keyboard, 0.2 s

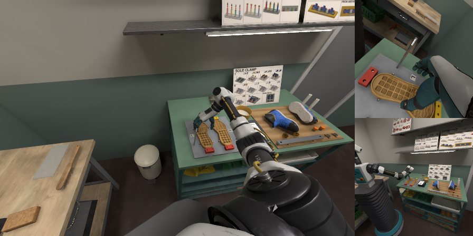R 163 611 516, 1 99 -14, -99 -1 -15, 79, tips 16 0 125, 22 94 125, 4 94 126, -12 94 122, -28 94 107. Base. Head -30 45. Camera 710, 0 71 71, 100 0 0

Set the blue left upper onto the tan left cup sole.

> d3 r3 w1 k3 e8 l1
